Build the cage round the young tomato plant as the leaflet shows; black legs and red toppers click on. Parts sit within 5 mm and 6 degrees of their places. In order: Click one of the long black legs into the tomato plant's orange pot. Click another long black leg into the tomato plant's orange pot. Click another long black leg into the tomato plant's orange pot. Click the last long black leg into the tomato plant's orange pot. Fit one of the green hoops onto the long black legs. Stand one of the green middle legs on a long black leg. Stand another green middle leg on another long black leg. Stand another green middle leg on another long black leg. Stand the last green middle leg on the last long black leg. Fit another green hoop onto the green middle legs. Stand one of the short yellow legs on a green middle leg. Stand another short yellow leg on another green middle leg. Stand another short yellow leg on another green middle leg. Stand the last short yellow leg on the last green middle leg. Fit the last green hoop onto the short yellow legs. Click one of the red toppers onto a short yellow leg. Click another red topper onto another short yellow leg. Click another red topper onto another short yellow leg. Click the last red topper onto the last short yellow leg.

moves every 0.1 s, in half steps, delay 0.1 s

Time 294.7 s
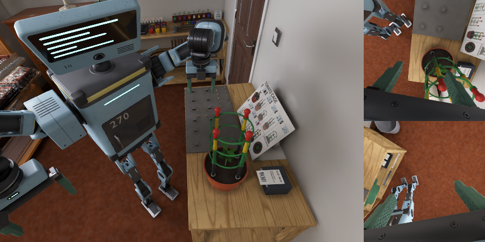C546 R414609287503600498430501428110e344565321 L509623408500600500600500493080e533594478

L489500511
hold
hold
hold
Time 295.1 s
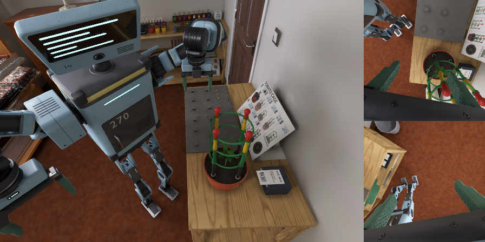C546 R414608287503600498430501428110e344565321 L506623411500600500600500493097e533594480

hold
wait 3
L502502498
L504502496
L506504495
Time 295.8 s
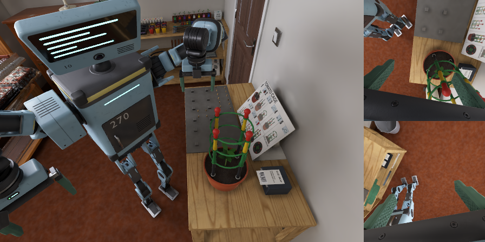C546 R414608287503600498430501428110e344565321 L507623411500600500600500493110e533594480

L506504495
hold
hold
hold
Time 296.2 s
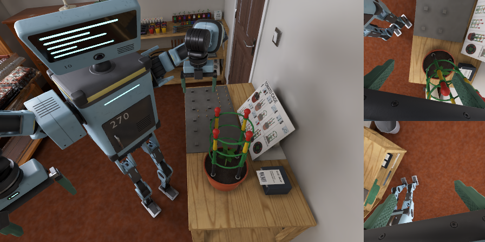C546 R414609287503600498430501428110e344565321 L508624410500600500600500493110e533594479

hold
hold
hold
hold
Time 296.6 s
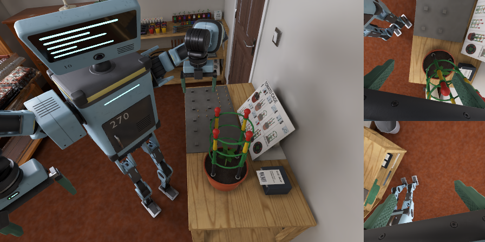C546 R414609287503600498430501428110e344565321 L508624410500600500600500493110e533594479

hold
hold
hold
hold
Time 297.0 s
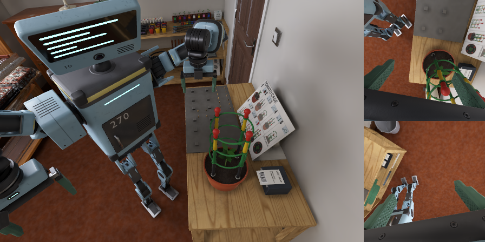C546 R414609287503600498430501428110e344565321 L508624410500600500600500493110e533594479

done
